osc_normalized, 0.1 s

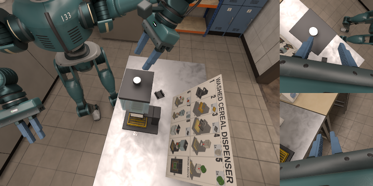R 530 -139 258, 74 7 -67, 9 -100 0, 20. L 463 265 408, 0 -50 -87, -100 1 0, 64. Base. Camera 746 146 708, -48 19 -86, 36 93 0

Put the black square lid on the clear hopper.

[0.000, 0.000, 0.000, 0.000, 0.000, 0.000, 0.64, -0.095, 0.030, 0.037, 0.000, 0.000, 0.000, -0.16, 0.000, 0.000, 0.000]
